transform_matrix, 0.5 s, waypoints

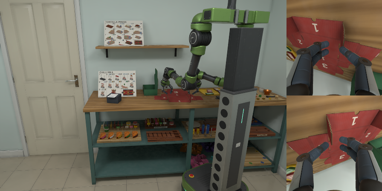R 459 -60 972, 46 11 -88, 36 88 30, 26, tips 0 -22 145, 12 21 147, -12 21 147. L 574 139 972, 4 -40 -92, 54 78 -32, 25, tips 0 22 145, 12 -21 147, -12 -21 147. Base. Camera -1032 1237 1542, 85 -43 -30, -45 -89 -1
right matrix: -0.811 0.364 0.459 0.459 0.460 0.880 0.115 -0.060 -0.362 0.304 -0.881 0.972; gripper: 0.026; thumb: 0.000 -0.022 0.145; index: 0.012 0.021 0.147; middle: -0.012 0.021 0.147
left matrix: -0.843 0.536 0.042 0.574 0.478 0.783 -0.398 0.139 -0.246 -0.315 -0.917 0.972; gripper: 0.025; thumb: 0.000 0.022 0.145; index: 0.012 -0.021 0.147; middle: -0.012 -0.021 0.147
base: 0.000 0.000 0.000

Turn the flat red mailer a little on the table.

right matrix: -0.842 0.399 0.364 0.459 0.482 0.859 0.174 -0.064 -0.243 0.322 -0.915 0.941; thumb: 0.000 -0.023 0.146; index: 0.012 0.021 0.146; middle: -0.012 0.021 0.146
left matrix: -0.843 0.536 0.041 0.581 0.478 0.783 -0.398 0.148 -0.245 -0.316 -0.916 0.939; gripper: 0.026; thumb: 0.000 0.022 0.146
